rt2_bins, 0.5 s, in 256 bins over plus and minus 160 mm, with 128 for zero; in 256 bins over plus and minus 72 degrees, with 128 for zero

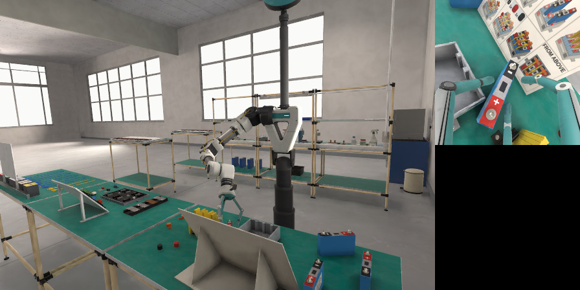R 647 -61 95, 59 34 -73, 50 -87 0, 64, tips 0 -38 200, 33 20 200, -33 19 199. Base. Camera 1517 473 622, -83 -54 -14, -54 84 -4

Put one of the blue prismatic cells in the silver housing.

0 128 128 119 128 128 128 211 128 135 128 116 121 128 139 121 128 128 128 128
